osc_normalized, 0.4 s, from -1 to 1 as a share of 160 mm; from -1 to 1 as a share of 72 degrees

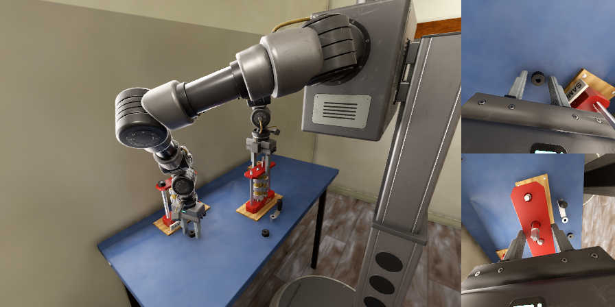R 342 40 181, 0 0 -100, -100 1 0, 52. L 437 349 16, 0 0 -100, 97 26 0, 44. Base. Camera -82 706 553, 61 -70 -37, -76 -64 -5

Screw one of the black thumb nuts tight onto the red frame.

[0.002, 0.001, 0.000, -0.004, 0.000, 0.001, -0.24, 0.001, 0.001, 0.005, 0.000, 0.000, 0.000, 0.73, 0.000, 0.000, 0.000]
